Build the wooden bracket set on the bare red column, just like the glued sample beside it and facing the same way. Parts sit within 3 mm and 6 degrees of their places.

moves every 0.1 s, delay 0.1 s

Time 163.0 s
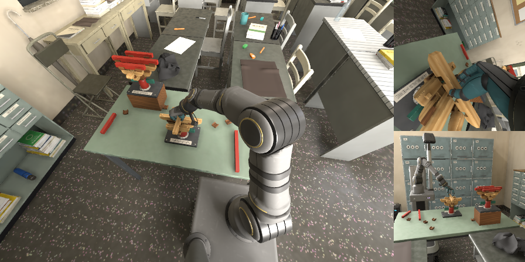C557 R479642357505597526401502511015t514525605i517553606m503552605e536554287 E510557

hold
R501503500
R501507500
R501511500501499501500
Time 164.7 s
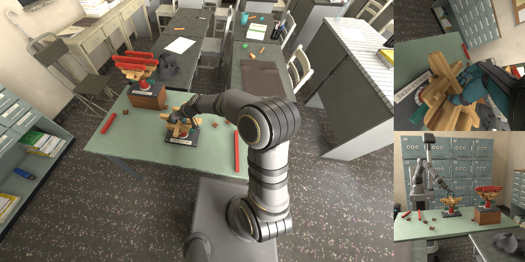C557 R479648357504596527401501511035t511514604i516562605m503562604e536556289 E510557

Rt500506501i502500501m500500502
Rt500507501
Rt500505500
Rt500503500
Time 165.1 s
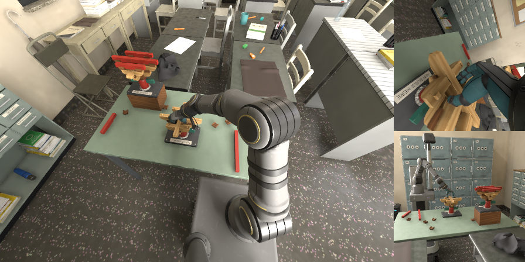C557 R479648357504596527401501511041t510512604i517565605m503566605e536556289 E510557

hold
hold
R501490500t502495500i500504500m501504500
R502480501500502500500
R507470503499507500500
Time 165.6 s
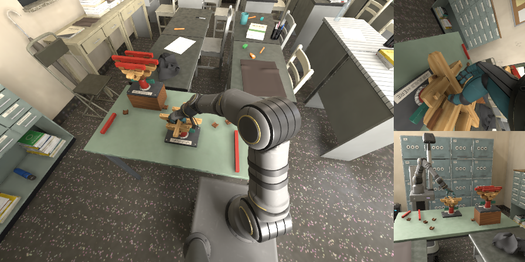C557 R479646357504596527401501511040t511513604i517566605m503567605e536556289 E510557

R515468504498513500500
R529472507497518501500
R540479509497522501500
R549488511497524501500
